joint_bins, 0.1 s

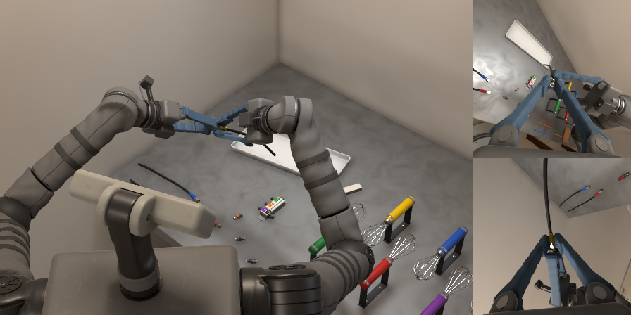R joints 44 26 -17 102 -146 96 86, 658 -130 279, 53 65 -55, -77 9 -64, 10. L joints 67 18 -54 90 90 -71 -109, 648 -99 297, 37 -75 -55, -30 -66 69, 8. Camera -781 -170 1515, 73 0 -68, -3 -100 -4

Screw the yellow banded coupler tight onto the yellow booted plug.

128 128 128 128 128 128 128 0 129 128 128 127 129 128 84 0
